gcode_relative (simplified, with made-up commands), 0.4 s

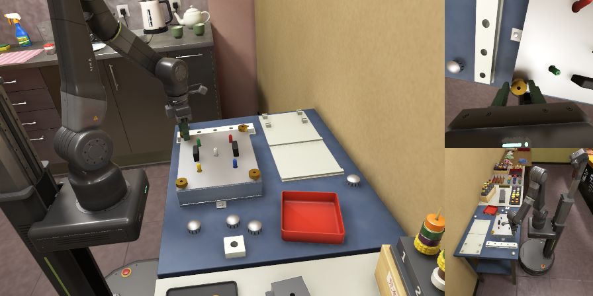R 316 189 77, 0 0 -100, 31 -95 0, 41. Base. Camera 438 -750 608, 0 84 -54, 99 -7 -10

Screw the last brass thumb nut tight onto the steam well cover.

G91 G1 X0.5 Y0.5 Z-0.2 A-0.2 B0.0 C14.4 S1.0
